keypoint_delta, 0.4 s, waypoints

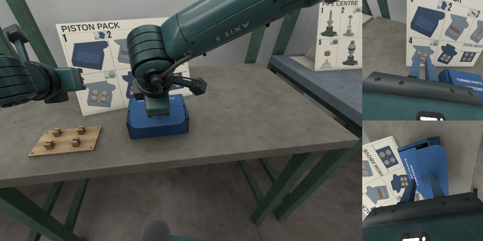R -61 251 364, -9 81 58, 12 59 -80, 35. L -283 206 406, -12 44 89, 99 -1 14, 14. Base. Head -7 40. Camera 1193, 0 65 76, 100 0 0

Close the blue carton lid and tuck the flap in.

R495510511500498499499495508 L499501500502499501502499501 B500500500 E501500
